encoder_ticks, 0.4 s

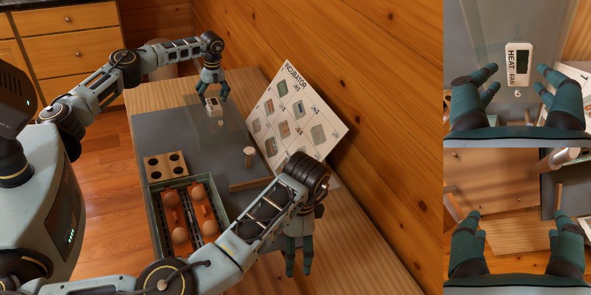R joints 98 11 -80 48 88 -104 -52, 596 -100 226, 0 0 -100, 0 100 0, 112, tips 19 -66 131, 19 66 131, -19 66 131, -19 -66 131. L joints 102 62 -108 41 -80 89 -11, 499 601 137, 0 -1 -100, 99 17 0, 59, tips 19 38 131, 19 -38 131, -19 -38 131, -19 38 131. Torso joints 628. Base. Camera 388 -524 925, 9 73 -68, 99 -12 0
3158,2172,1141,2599,3045,869,1455,112,19,-66,131,19,66,131,-19,66,131,-19,-66,131,3207,2751,818,2519,1136,3061,1918,59,19,38,131,19,-38,131,-19,-38,131,-19,38,131,628,0,0,2048

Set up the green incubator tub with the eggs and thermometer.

3158,2171,1141,2597,3045,869,1454,112,19,-66,131,19,66,131,-19,66,131,-19,-66,131,3195,2740,817,2498,1136,3047,1908,60,19,38,131,19,-38,131,-19,-38,131,-19,38,131,628,0,0,2048
